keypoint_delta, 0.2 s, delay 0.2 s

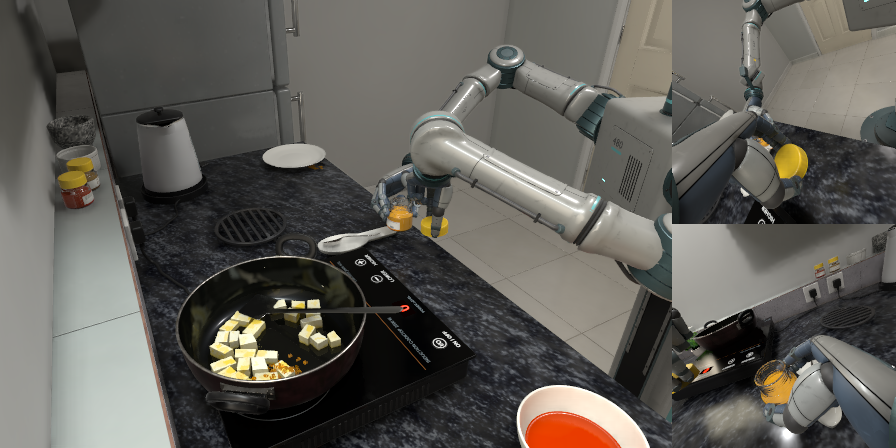R 123 510 917, 7 50 -87, -100 -1 -9, 47, tips 15 15 123, 24 76 123, 6 77 123, -8 29 64, -17 31 56. L 170 447 765, -1 100 0, -14 0 -99, 43, tips 16 -19 122, 25 -76 124, 8 -76 124, -7 -29 64, -17 -31 56. Camera 592, -1 50 86, 100 3 0

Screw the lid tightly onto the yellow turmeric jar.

R510502425507498507538499498t505547480i497474493m500474490r499500499l500500500 L502488503530501519468500479t504457481i497515498m497533486r500500499l500500501
